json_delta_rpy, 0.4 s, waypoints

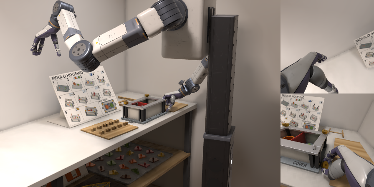R 300 -539 21, 26 45 -85, 93 -34 11, 20, tips 15 26 125, 23 61 126, 6 62 126, -10 41 62, -21 39 55. L 671 101 427, 0 0 -100, -100 5 0, 96, tips 15 12 123, 21 -106 124, 4 -106 125, -13 -107 122, -28 -104 102. Base. Camera -331 1526 666, 35 -90 -25, -93 -36 0

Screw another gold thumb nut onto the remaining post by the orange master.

{"right": {"position": {"x": 0.7, "y": 0.8, "z": 65.3}, "rotation": {"roll": -0.1, "pitch": 0.0, "yaw": 0.2}, "grip": 0.05, "thumb": {"thumb_x": 0.0, "thumb_y": 10.6, "thumb_z": -3.2}, "index": {"index_x": -0.4, "index_y": -4.4, "index_z": -1.5}, "middle": {"middle_x": -0.2, "middle_y": -5.8, "middle_z": -2.2}, "ring": {"ring_x": 0.1, "ring_y": 0.5, "ring_z": -4.1}, "little": {"little_x": 0.1, "little_y": 0.2, "little_z": -2.5}}, "left": {"position": {"x": 0.0, "y": -0.1, "z": 0.1}}}
